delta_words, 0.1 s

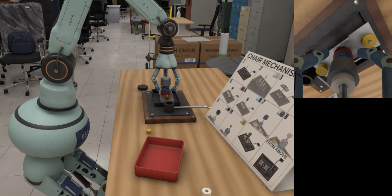R 80 377 1026, 0 100 1, 89 0 45, 60, tips 0 -37 147, 33 19 147, -33 19 147. Base. Camera 1304, 0 39 92, 100 0 0

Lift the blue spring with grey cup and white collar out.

R right 0 close 8t500505500i496498500m504498500
